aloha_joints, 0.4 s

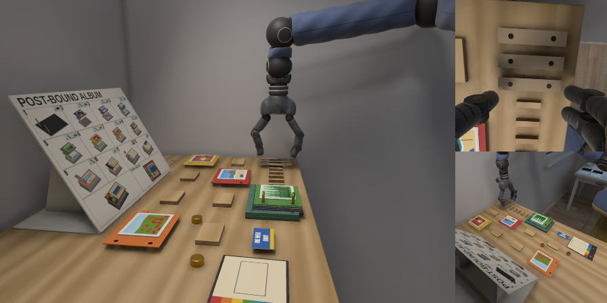R joints 130 66 -135 103 -79 13 -77, 676 -577 63, -1 0 -100, -94 -34 1, 83, tips 0 -54 177, 15 52 178, -15 52 178. Torso joints 595. Base. Camera 347 365 295, 46 -85 -23, -88 -48 -1
[2.263, 1.145, -2.348, 1.806, -1.387, 0.231, -1.347, 0.55, 0.000, -0.054, 0.177, 0.015, 0.052, 0.178, -0.015, 0.052, 0.178, 0.595, 0.000, 0.000, 0.000]

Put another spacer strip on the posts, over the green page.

[2.228, 1.149, -2.349, 1.807, -1.356, 0.203, -1.352, 0.55, 0.000, -0.054, 0.177, 0.015, 0.052, 0.178, -0.015, 0.052, 0.178, 0.595, 0.000, 0.000, 0.000]
